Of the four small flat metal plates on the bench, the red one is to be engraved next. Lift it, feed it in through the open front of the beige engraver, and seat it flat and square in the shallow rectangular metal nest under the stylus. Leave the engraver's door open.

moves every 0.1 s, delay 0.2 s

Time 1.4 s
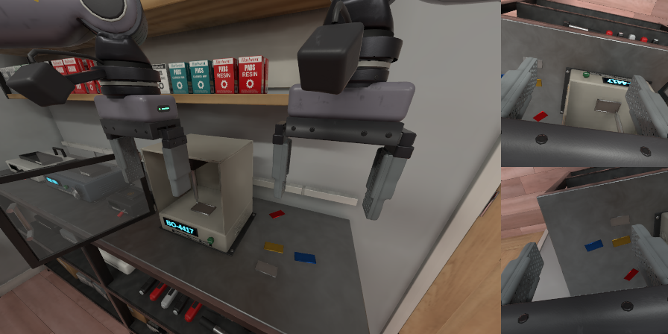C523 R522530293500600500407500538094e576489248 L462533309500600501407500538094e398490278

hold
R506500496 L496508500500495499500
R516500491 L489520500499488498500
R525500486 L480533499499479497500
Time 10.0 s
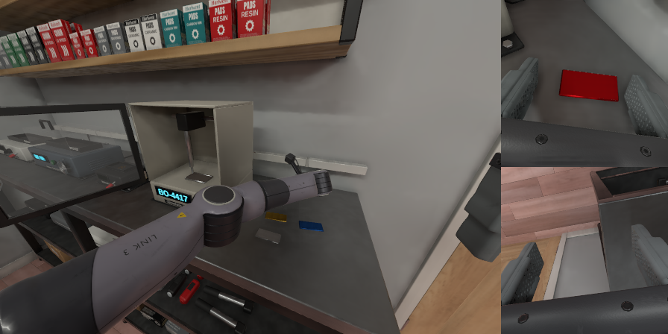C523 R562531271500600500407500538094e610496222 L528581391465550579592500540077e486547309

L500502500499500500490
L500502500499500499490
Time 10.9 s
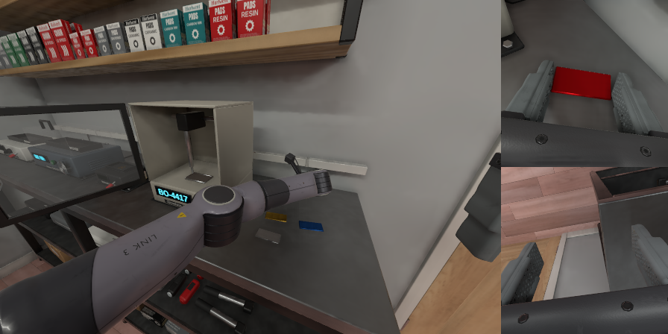C523 R562531271500600500407500538094e610496222 L528581390465550579592500540063e486547309

L490476471496502500500e466477516
L486478466496503499500e465475515
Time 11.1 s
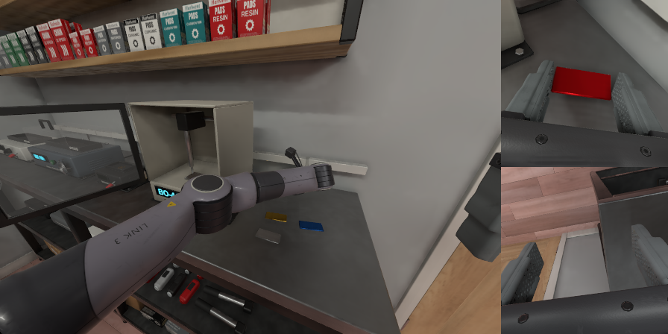C523 R562531271500600500407500538094e610496222 L527574387466551579592500539063e481544312

L482481459495504499500e463474512
L480483454495504499500e464473508
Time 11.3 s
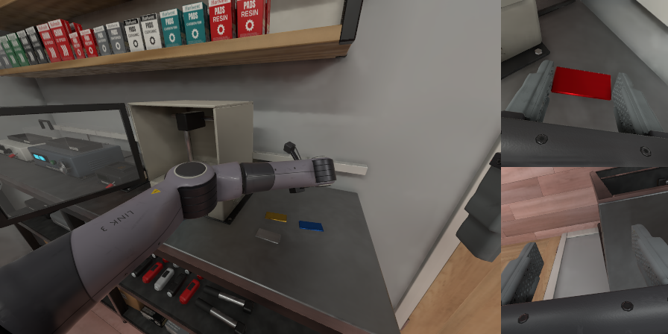C523 R562531271500600499407500538094e610496222 L525569380468553579593500537063e474539316

L479483454495504499500e468466502
L480483454494505499500e472462497
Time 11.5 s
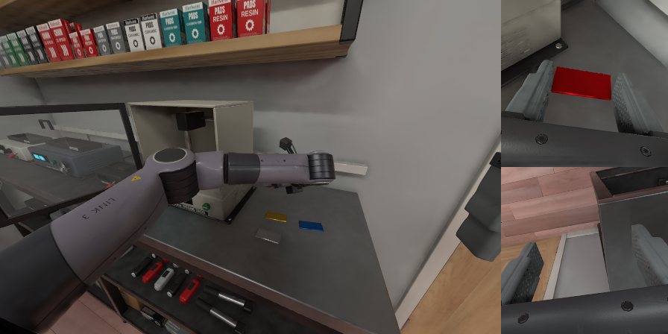C523 R562530271500600499407500538094e610496222 L520565371472556578594500533063e465533319

L480484453494505499500e475460492
L480484453495504499500e477459487
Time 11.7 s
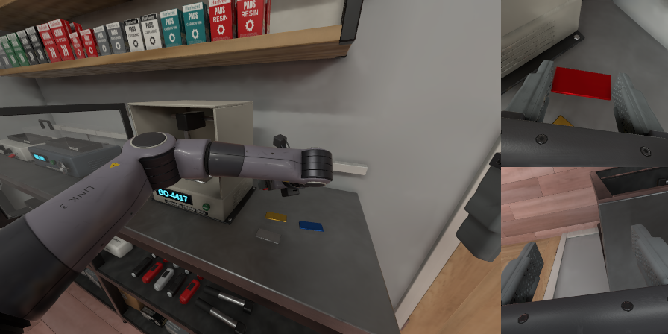C523 R562531271500600499407500538094e610496222 L516561361476558578596500529063e458526319

L480484454495504499500e479458483
L478484454495505499500e476458479
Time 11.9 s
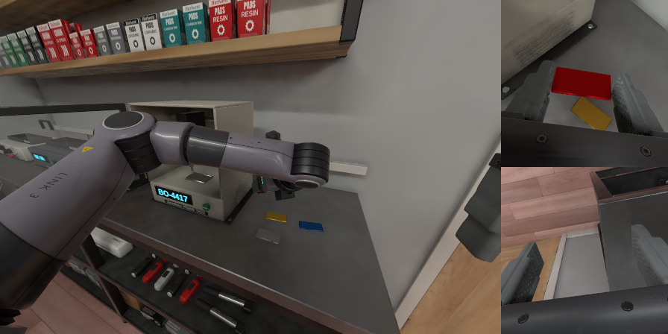C523 R562531271500600499407500538094e610496222 L512558350480561576597501525063e452517318

L475484456495506499500e472465479
L470485462494507499500e463480485
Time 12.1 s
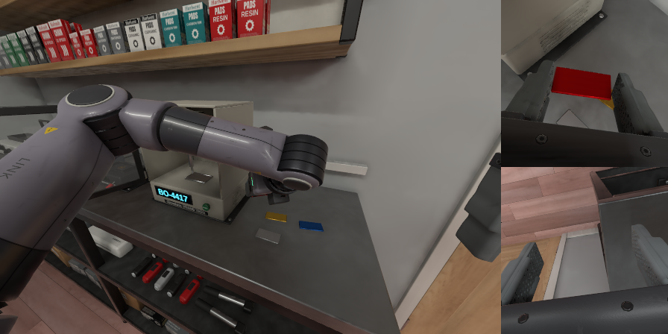C523 R562531271500600499407500538094e610496222 L506554338484564575598501520063e444504312

L463487469494507499500e453493489
L457490480495508499500
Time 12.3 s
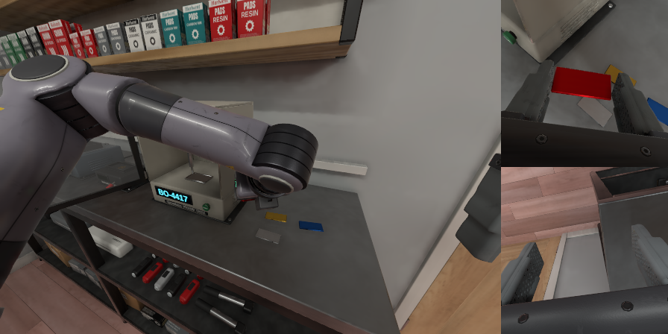C523 R562531271500600500407500538094e610496222 L499550330489567573599501515063e436499309

L453492492497509499500
L451495504497508500500
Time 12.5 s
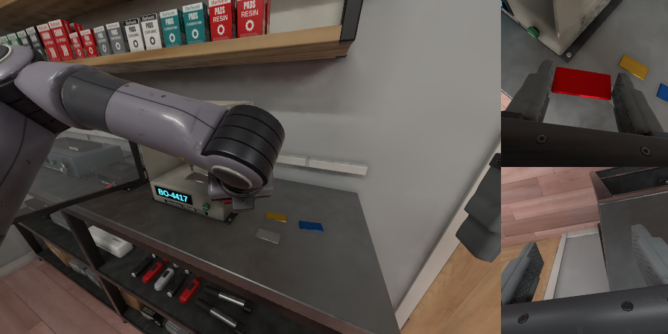C523 R562531271500600499407500538094e610496222 L492548325492569572599500511063e431499307

L451498512498508500500
L452500517499508500500
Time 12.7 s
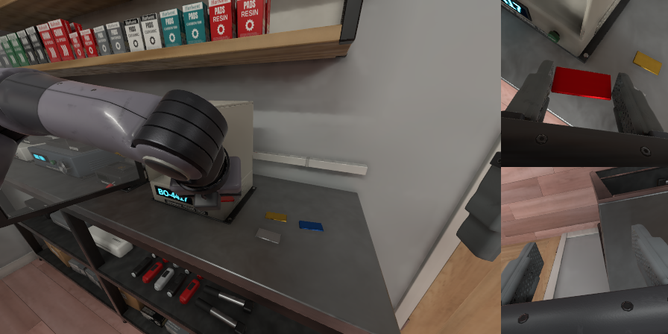C523 R562530271500600500407500538094e610496222 L481547325497571570600500504063e416502305

L452500518499507500500
L456501522500508499500
